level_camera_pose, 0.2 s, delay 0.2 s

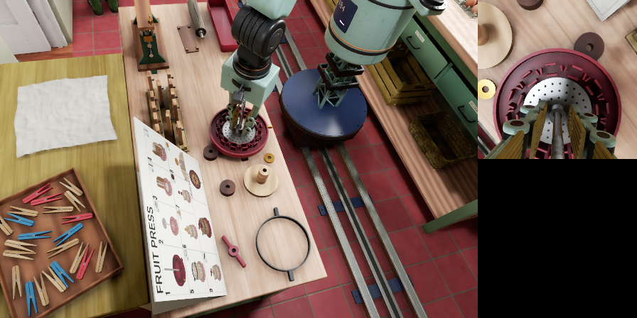R 83 750 544, 0 100 0, -86 0 51, 32. Camera 816, 9 87 49, 99 -11 0
R521687386500600500414500551032

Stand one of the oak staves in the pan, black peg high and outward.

R521686386500600500414500551043
